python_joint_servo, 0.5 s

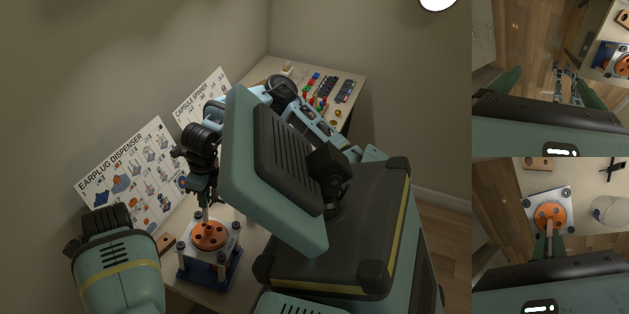R joints 141 24 -94 104 -67 91 74, 435 -65 279, 0 -1 -100, 9 -100 1, 11. L joints 12 135 35 113 135 -84 41, 397 291 356, 0 -1 -100, 0 -100 1, 110. Torso joints 408. Base. Camera 41 583 1048, 33 -70 -63, -91 -43 1
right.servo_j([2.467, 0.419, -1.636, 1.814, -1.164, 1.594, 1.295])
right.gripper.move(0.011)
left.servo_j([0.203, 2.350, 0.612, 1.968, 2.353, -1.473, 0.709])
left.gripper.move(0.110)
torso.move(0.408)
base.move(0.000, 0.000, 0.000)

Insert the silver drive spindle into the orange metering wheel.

right.servo_j([2.468, 0.425, -1.629, 1.844, -1.158, 1.591, 1.305])
right.gripper.move(0.000)
